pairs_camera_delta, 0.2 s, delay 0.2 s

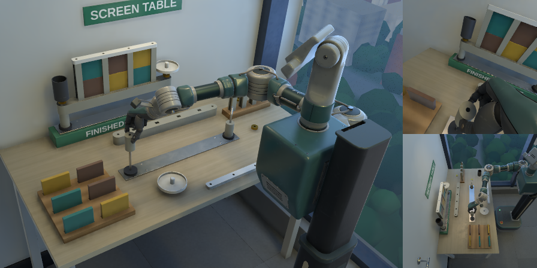R -243 7 1518, -35 86 38, -57 -51 64, 16, tips 16 24 124, 15 67 125, 7 45 63, -10 42 56, -22 41 51. Base. Camera 1073, 7 -81 -58

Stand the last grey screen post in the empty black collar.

position x=-2 y=+25 z=+19 grip=-15 thumb thumb_x=+1 thumb_y=+18 thumb_z=-5 index index_x=+3 index_y=-17 index_z=-5 middle middle_x=+0 middle_y=+0 middle_z=+0 ring ring_x=+0 ring_y=+0 ring_z=+0 little little_x=+1 little_y=-1 little_z=+1 | base forward=+0 left=+0 turn_left=+0.0
